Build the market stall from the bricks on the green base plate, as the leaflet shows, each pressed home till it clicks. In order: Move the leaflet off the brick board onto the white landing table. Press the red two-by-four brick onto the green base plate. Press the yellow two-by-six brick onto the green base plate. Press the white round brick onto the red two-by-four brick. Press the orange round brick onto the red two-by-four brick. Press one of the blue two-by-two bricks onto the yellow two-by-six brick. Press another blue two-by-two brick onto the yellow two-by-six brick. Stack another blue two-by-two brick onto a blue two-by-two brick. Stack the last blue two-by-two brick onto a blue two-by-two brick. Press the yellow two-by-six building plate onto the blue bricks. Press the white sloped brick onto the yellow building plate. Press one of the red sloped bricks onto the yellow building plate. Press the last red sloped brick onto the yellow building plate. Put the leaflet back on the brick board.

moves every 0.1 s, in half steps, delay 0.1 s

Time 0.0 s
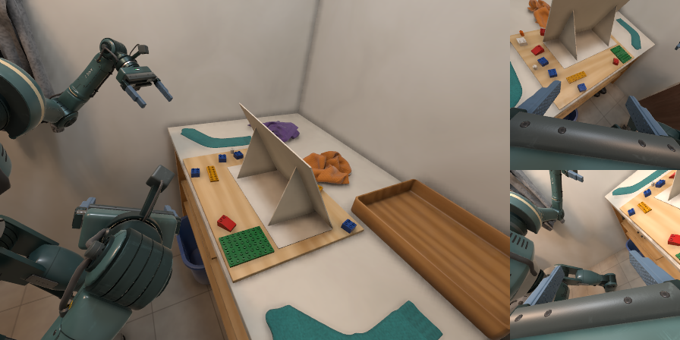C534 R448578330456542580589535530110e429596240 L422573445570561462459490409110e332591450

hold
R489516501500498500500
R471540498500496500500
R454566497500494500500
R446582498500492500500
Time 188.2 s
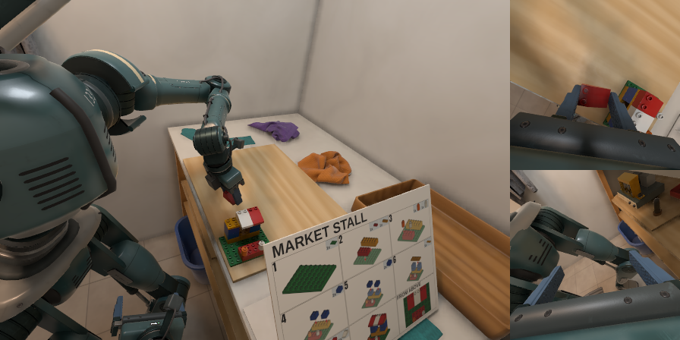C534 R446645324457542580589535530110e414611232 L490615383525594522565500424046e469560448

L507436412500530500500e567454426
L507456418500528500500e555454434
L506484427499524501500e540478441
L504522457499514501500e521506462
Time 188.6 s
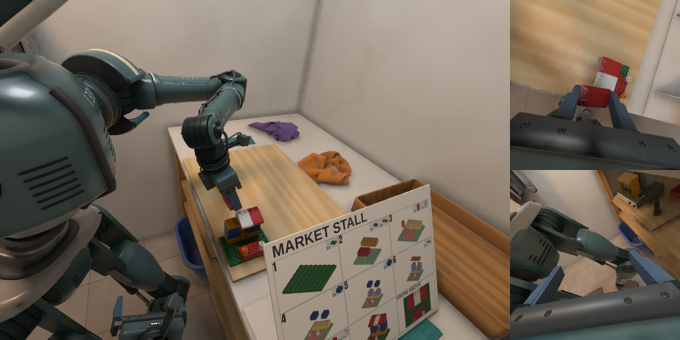C534 R446645324457542580589535530110e414610232 L491604364529594516547500412046e483552432

L502550486500506500500
L500538500
hold
hold
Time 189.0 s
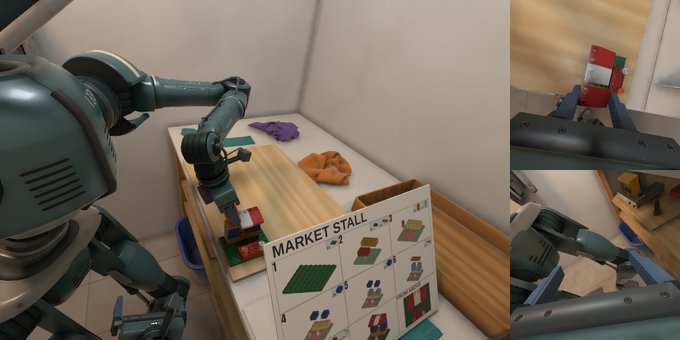C534 R446645324457542580589535530110e414611232 L491611361529595514543501410046e486554427

hold
L504512501500498500500
L506524500
L504524498
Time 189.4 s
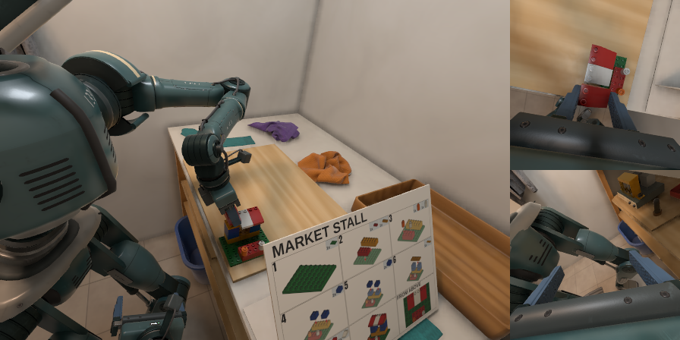C534 R446645324457542580589535530110e414611232 L492613361529595515544501410046e486555427

L500520500
L500512500
hold
L500500500
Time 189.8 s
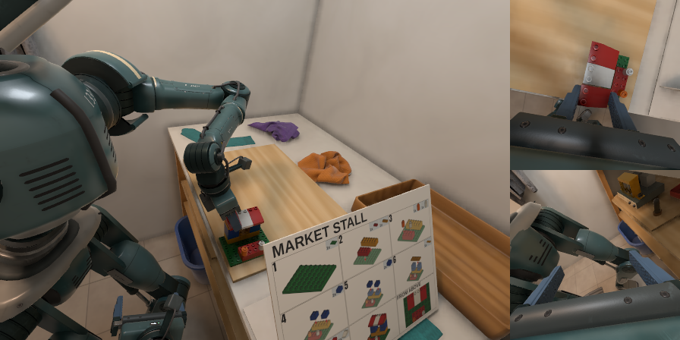C534 R446645324457542580589535530110e414611232 L492616361529595515544501410046e486557427

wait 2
L501502501
L501504501503500500500
L500504503
L500504503
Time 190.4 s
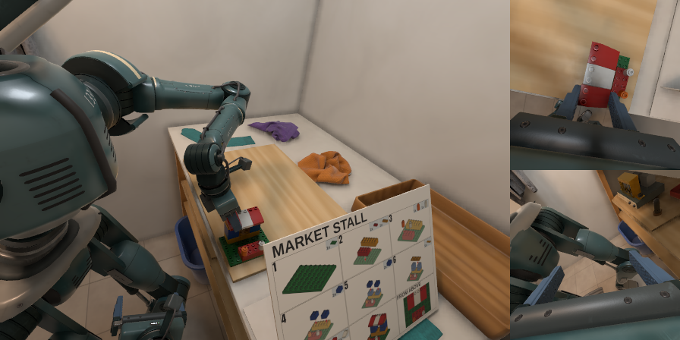C534 R446645324457542580589535530110e414611232 L492617361529594516543502410046e486558427

L501502499
L503502497
hold
L500500500
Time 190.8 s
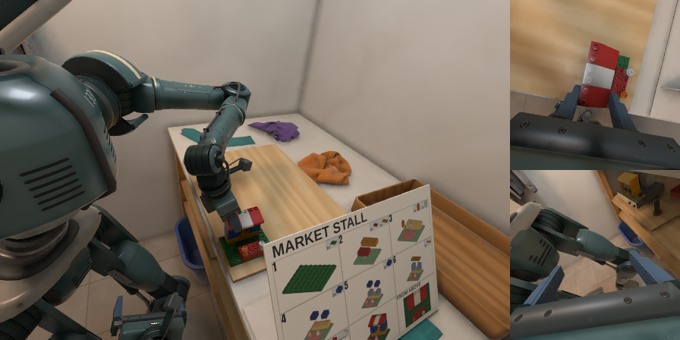C534 R446645324457542580589535530110e414611232 L493617361529594516544502410046e486558426

L499504501499500499500
L499510501
L499512501
L499516501
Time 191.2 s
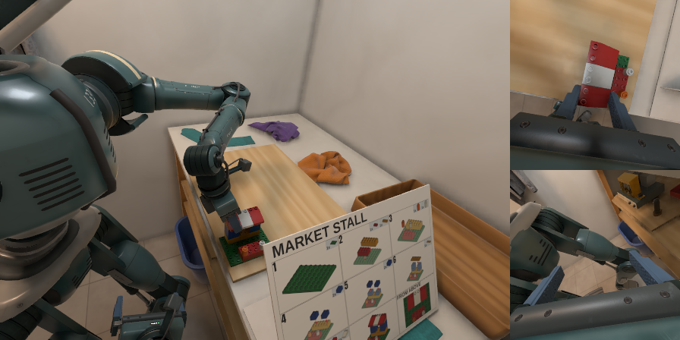C534 R446645324457542580589535530110e414611232 L493618361530594515543501410046e486558427

L499520501
L499520501499500501500
L499526501
L499530501
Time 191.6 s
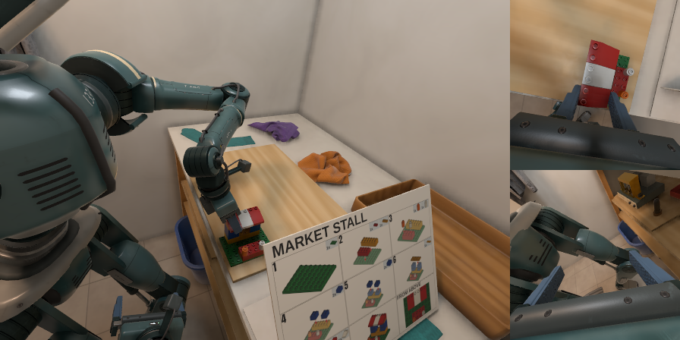C534 R446645324457542580589535530110e414611232 L493618361531594515543500410046e486559427

L501502501500500500500
L501502501500500503500
hold
hold
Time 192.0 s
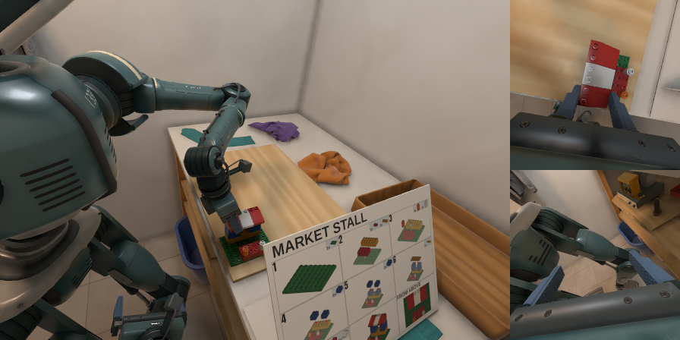C534 R446646324457542580589535530110e414611232 L493618361530594515543501410046e486559427

hold
hold
L497502500500500500517
hold
L497502500500500503500
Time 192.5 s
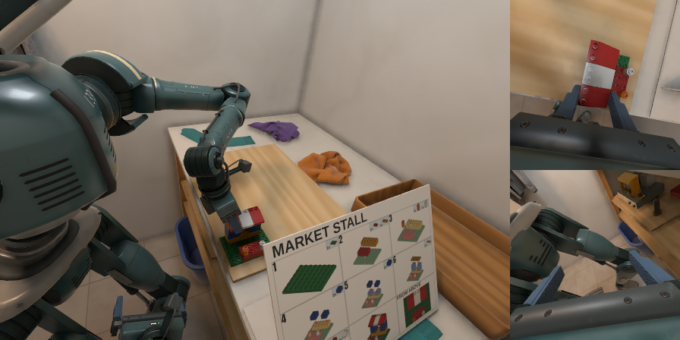C534 R446645324457542580589535530110e414611232 L493618361530594515543500410051e486559427

hold
hold
hold
L501496501
L501474501
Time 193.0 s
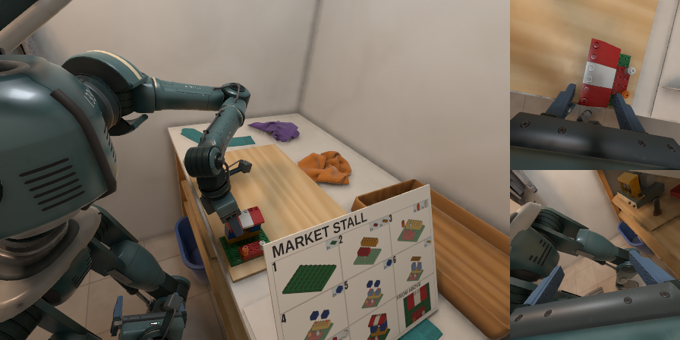C534 R446645324457542580589535530110e414611232 L492618361529594515543501410063e486559427

L500448500
L508426494497500500500
L521412489493500502500
L544422481485502508500
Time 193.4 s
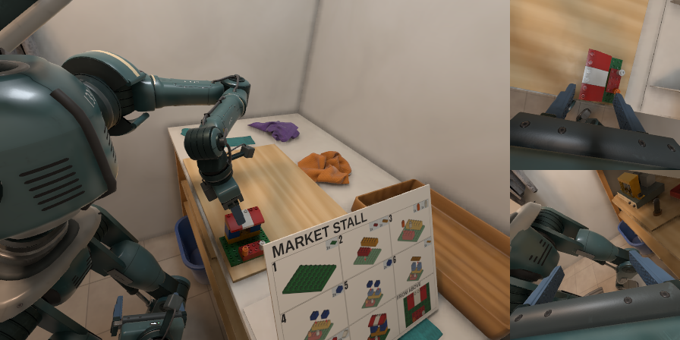C534 R446645324457542580589535530110e414611232 L494606360529595514543500410063e486553427

L567438471478504510500
L580446465474506511500
L583450462474506511500
L582454464472506510500
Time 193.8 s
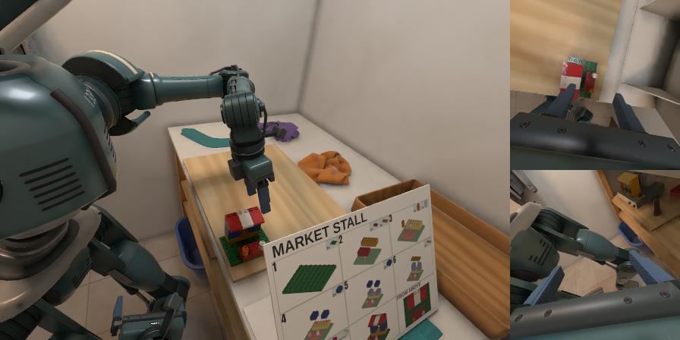C534 R446645324457542580589535530110e414611232 L509592354521598497541488410063e485548429

L582454464472506510500
L583454465471506511500
Re499500501 L583452462471506511500e517492467
L582452464472504510500
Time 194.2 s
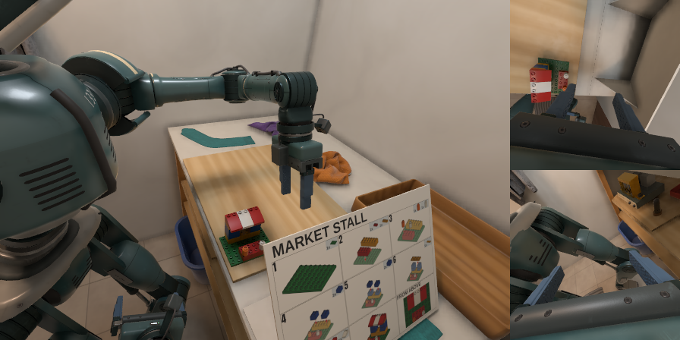C534 R446645324457542580589535530110e414611232 L527582346511596475539473412063e487548425

L583452465472504510500
L579454467474504511500
L576456467475504510500
L567462471479504508500
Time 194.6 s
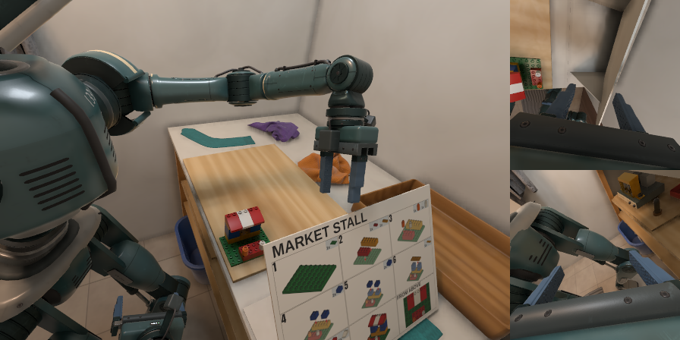C534 R446645324457542580589535530110e414611232 L545571338501590456539459418063e492546414

L553470478483504506500
L531482487
L511494497497498500500
hold
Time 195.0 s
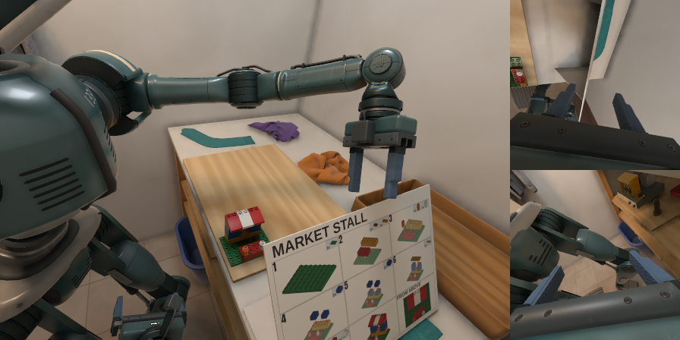C534 R446645324457542580589535530110e414611232 L554566333497585447539452421063e495542400

hold
L500526497501500499472
L497550494
L498558490500498500500
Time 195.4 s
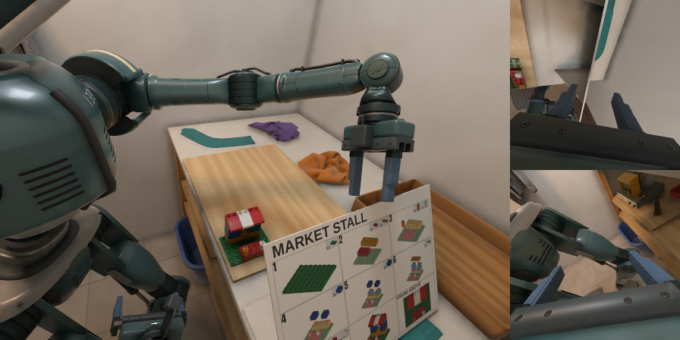C534 R446645324457542580589535530110e414611232 L554569333497585447539452422054e495544401

L499554486e499524507
L499544486
L501532487
L500516492
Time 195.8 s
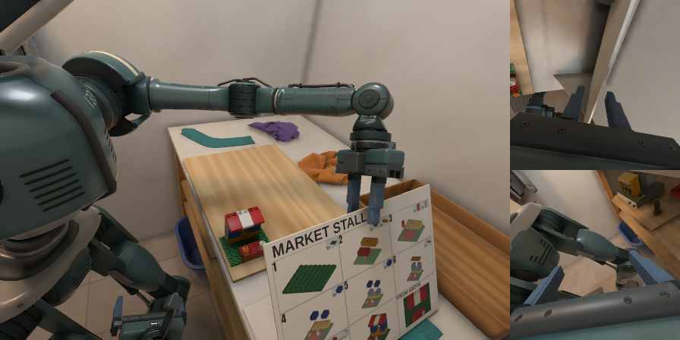C534 R446645324457542580589535530110e414611232 L554580330498584447540452422035e495549402

L500506497
hold
hold
L500500500500500500464
hold
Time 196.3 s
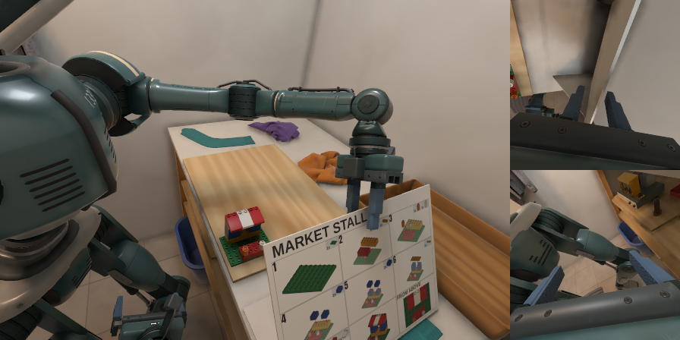C534 R446645324457542580589535530110e414611232 L554582330498584447540452422035e495551401

hold
hold
hold
hold
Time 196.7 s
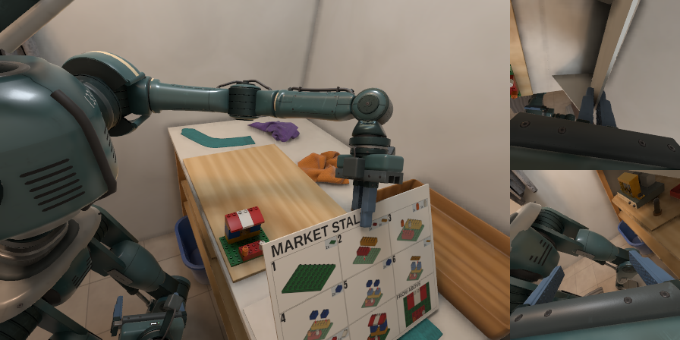C534 R446645324457542580589535530110e414611232 L554581329498584446540451422003e495551401

hold
hold
hold
hold
L500478500
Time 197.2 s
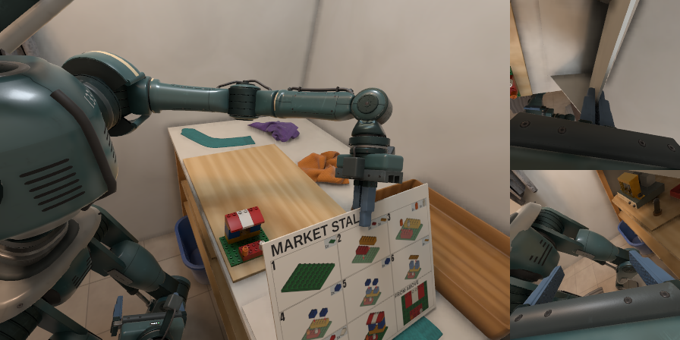C534 R446645324457542580589535530110e414611232 L554581330498584446540451422002e495551402

L500450500
L500420497
L499402499497500497500
L499394499
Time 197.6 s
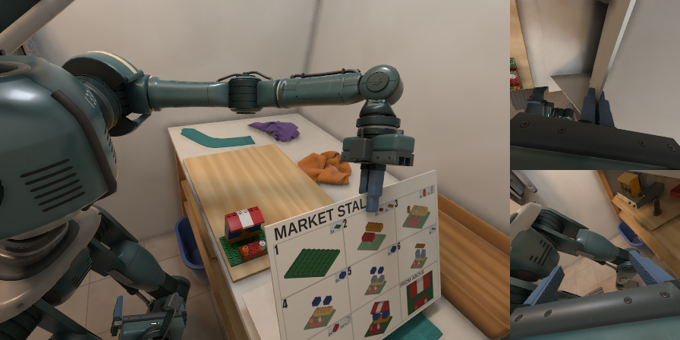C534 R446645324457542580589535530110e414611232 L554569330497585447540453422002e495545399

L497396503499498499500
L488418522499488499500e491458524
L477446546499476499500
L469472567497468500500
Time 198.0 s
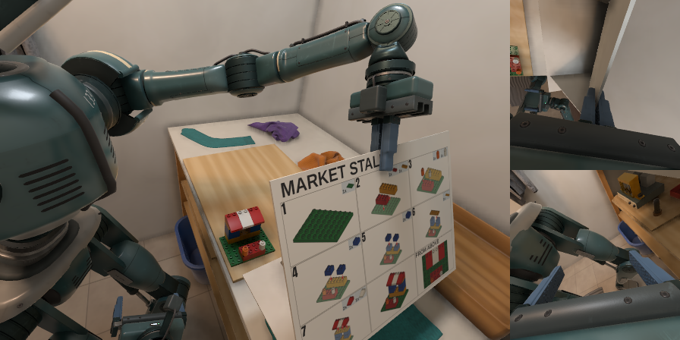C534 R447645324457542580589535530110e414611232 L552550333502585447545452425002e494534398

L465490568497466500500
L464498567497466500500
L465498568499466501500
L466498567499466501500
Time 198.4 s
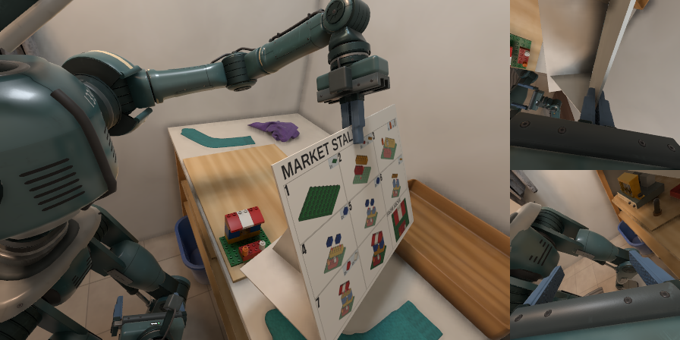C534 R446645324457542580589535530110e414611232 L544548348517584449563451440002e489537420

L468498568500466500500e458500573
L468498565500466500500
L466498567497466500500
L471498565497466500500
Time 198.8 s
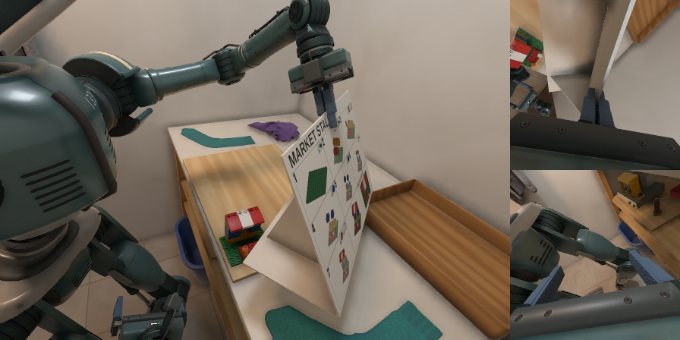C534 R446645324457542580589535530110e414611232 L537548363530585456577452459002e480538436

L471498568500464500500
L471498565500466500500
L471498565499466499500
L472498566500464500500
